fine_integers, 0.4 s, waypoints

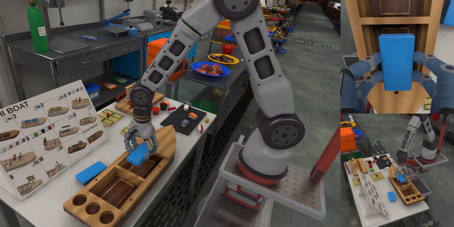R 444 -416 928, -1 0 -100, 2 -100 0, 49, tips 18 -32 146, 18 33 146, -18 33 146, -18 -32 146. Base. Camera 990 -52 1507, -77 -37 -52, -48 87 10
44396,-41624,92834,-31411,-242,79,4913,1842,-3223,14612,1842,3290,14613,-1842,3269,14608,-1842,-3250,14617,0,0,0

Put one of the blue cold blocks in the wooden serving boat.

44502,-41321,91559,-31343,-176,36,3418,1842,-1589,14152,1842,760,13937,-1842,844,13936,-1842,-789,13944,8,6,-1
